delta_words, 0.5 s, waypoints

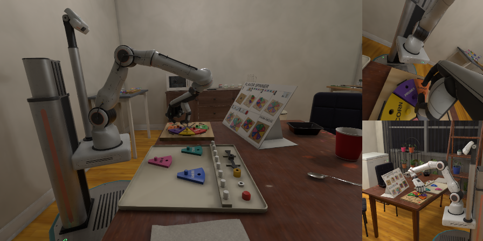R -29 280 950, -6 100 0, -91 -6 42, 13, tips 24 43 155, 25 91 157, 9 63 99, -14 58 86, -31 57 80. Base. Camera 336, -1 26 96, 100 4 0

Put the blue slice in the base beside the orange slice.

R right 7 up 8 near 97 tipnear 1 ccw 37 close 2t500500500i500499500m500499506r500498506l501500504
